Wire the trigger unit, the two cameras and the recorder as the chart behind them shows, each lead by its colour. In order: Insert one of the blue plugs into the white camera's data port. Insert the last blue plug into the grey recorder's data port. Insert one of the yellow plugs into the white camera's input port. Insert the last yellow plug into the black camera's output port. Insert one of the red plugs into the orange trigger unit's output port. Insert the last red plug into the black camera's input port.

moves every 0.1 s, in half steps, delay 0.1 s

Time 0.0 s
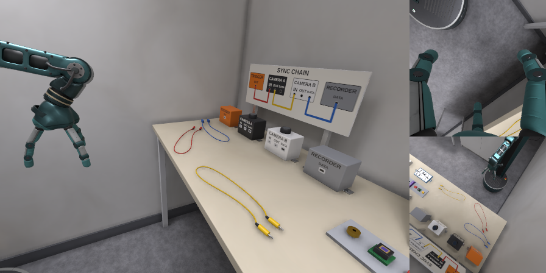C523 R403570369500600500581500558148t500416653i573542653m427542653e361488356

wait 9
R498500505500502500500
R486500530504516503500t500506500i495497500m505497500
R472500559510530506500t500512500i490494500m510494500
R457500583513542512500t500511500i490494500m510494500
R446500593512548514500t500509500i491495500m509495500
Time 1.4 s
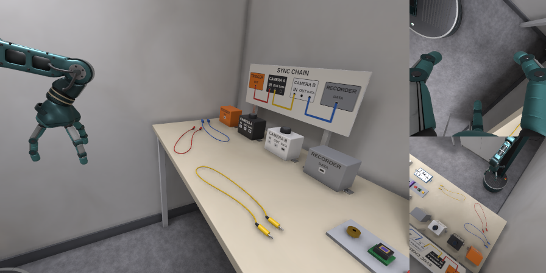C523 R399570376498600504589500547134t500425653i565538653m435538653e361487357

R440498594511550517500t500506500i491495500m509495500
R436496589511550521500t500505500i491495500m509495500
R432496587512548523500t500505500i491495500m509495500
R429496586510548524500t500507500i491495500m509495500
R428496584511548526500t500508500i491495500m509495500
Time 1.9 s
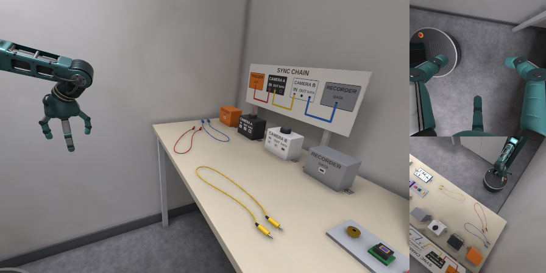C523 R383569400485598516599514506107t500435653i552530653m448530653e357488362

R428494584511548526500t500508500i490494500m510494500
R425494581509546527500t500508499i490494499m510494499
R424492579510546529500t500508500i490494495m510494495
R425490577510546529500t500508500i490494490m510494490
R425488577510548529500t500509500i489494485m511494485
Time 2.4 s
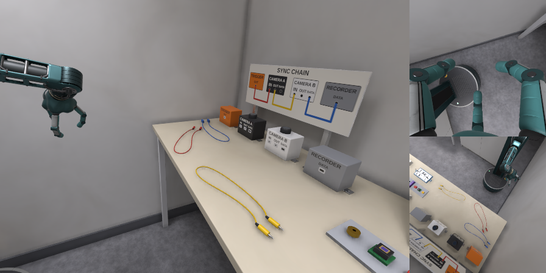C523 R365567421473591532587537468075t500447653i537521650m463521650e347496362

R426486574509546531500t500512494i490494489m510494489
R426484570509546531500t500512490i491495494m509495494
R426480567509544531500t500511487i491495498m509495498
R427478564508544529500t500511489i490494499m510494499
R439478552507536528500t500509493i495497499m505497499
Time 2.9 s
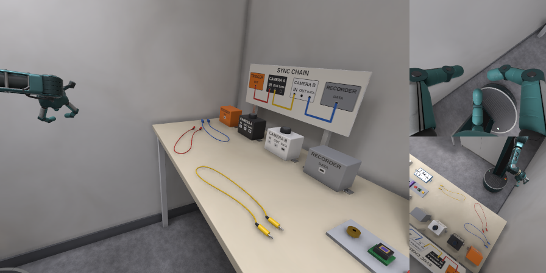C523 R346563440466580549557559442040t500465641i522513637m478513637e332505359

R452484538505528522500t500507497i496497499m504497499
R474490520504516512500t500505500i498499500m502499500
Rt500505500
R501498502503502501500t500505500
Rt500502499
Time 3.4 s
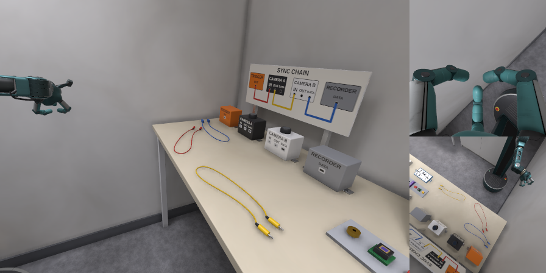C523 R337560447466575557538567436025t500476637i516509637m484509637e323508355

Rt500505497i494496496m506496496
Rt500503500i499500500m501500500 B501500499
Rt500503499i496498498m504498498 B508500495
Rt500507497i492496495m508496495 B521500486
R503502501t500501501i502501501m498501501 B536499475
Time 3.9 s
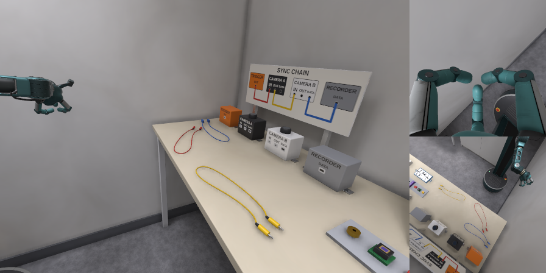C523 R339559448466574558538567436016t500481635i513507635m487507635e324508356

R509506504 B549498465
B558498459
R510504502 B563498457
B563497457
B559498458
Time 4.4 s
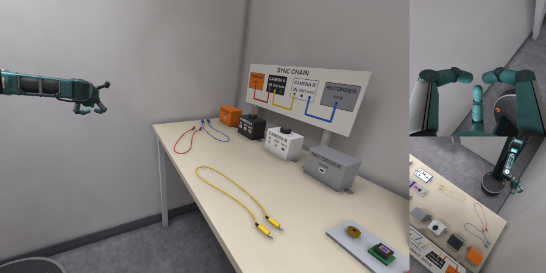C523 R380560455474574562529567432019t500482636i515509636m485509636e349508364

B551498465
B539499474
B524499483
R493498499 B510500494
B506500501
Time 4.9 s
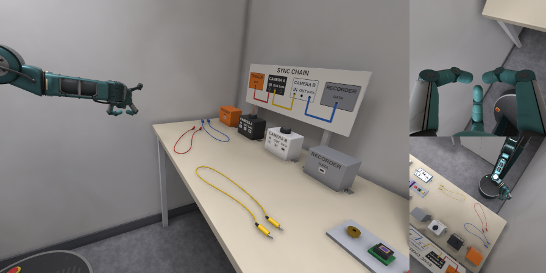C523 R411560456480574564521567429019t500482636i515509636m485509636e373508369

R490494498 B512500504
B522500505
B531500507
B539500509
B546500511
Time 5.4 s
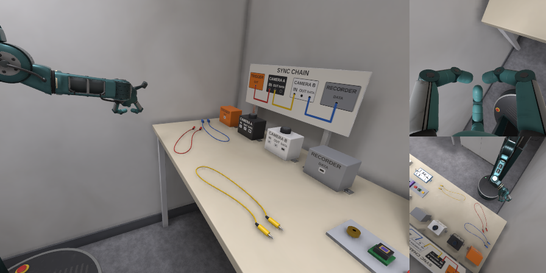C523 R416559460480574564523567430019t500482636i515509636m485509636e380508373

B553500512
B559501514
B564501515
B568501515
B572501514
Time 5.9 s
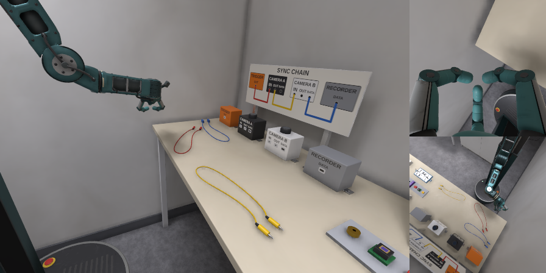C523 R438559476477574563526567431019t500482636i515509636m485509636e405508386

B574501516
B576501516
B575501516
B575501516
B573501516
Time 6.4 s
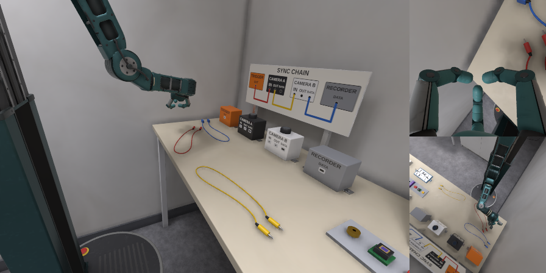C523 R466559497473574562530567432019t500482636i515509636m485509636e437508405

B571501515
B566501514
B562501513
B556501512
B550501510
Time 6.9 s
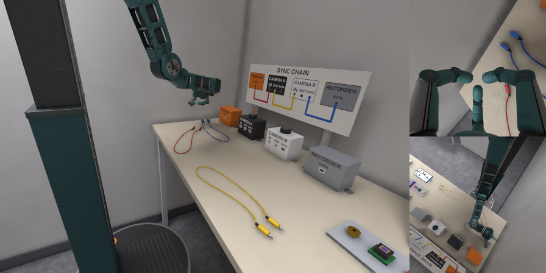C523 R489560517470574560533567434019t500482636i515509636m485509636e466508425

B542500508
B535500507
B527500506
R496498497 B518500505
B510500502
